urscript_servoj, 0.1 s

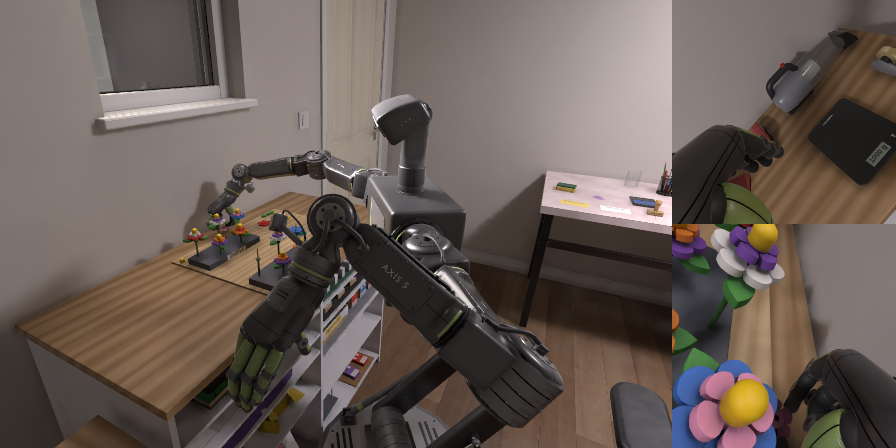R joints 99 61 -113 54 131 -53 -51, 575 -486 36, 0 0 -100, 86 51 0, 11, tips 18 28 107, 18 65 108, 7 44 64, -10 41 57, -21 40 52. L joints 83 93 -45 124 76 -107 62, 336 454 236, 0 0 -100, -77 -64 0, 96, tips 15 12 123, 21 -106 124, 4 -106 125, -13 -107 122, -28 -104 102. Torso joints 363. Base. Camera 297 882 637, -10 -91 -40, -99 10 1
servoj([1.7210, 1.0700, -1.9692, 0.9507, 2.2829, -0.9296, -0.8920]) # right
rq_move(225) # right
set_thumb([0.018, 0.028, 0.107]) # right
set_index([0.018, 0.065, 0.108]) # right
set_middle([0.007, 0.044, 0.064]) # right
set_ring([-0.010, 0.041, 0.057]) # right
set_little([-0.021, 0.040, 0.052]) # right
servoj([1.4487, 1.6250, -0.7782, 2.1674, 1.3289, -1.8737, 1.0755]) # left
rq_move(0) # left
set_thumb([0.015, 0.012, 0.123]) # left
set_index([0.021, -0.106, 0.124]) # left
set_middle([0.004, -0.106, 0.125]) # left
set_ring([-0.013, -0.107, 0.122]) # left
set_little([-0.028, -0.104, 0.102]) # left
set_torso([0.363])
set_base([0.000, 0.000, 0.0000])

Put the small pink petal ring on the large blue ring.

servoj([1.8439, 1.0682, -1.9948, 0.9561, 2.2458, -1.0194, -0.8310]) # right
rq_move(234) # right
set_thumb([0.018, 0.030, 0.106]) # right
set_index([0.018, 0.062, 0.107]) # right
set_middle([0.007, 0.044, 0.065]) # right
set_ring([-0.010, 0.043, 0.057]) # right
set_little([-0.021, 0.041, 0.052]) # right
set_base([0.000, 0.000, 0.0001])
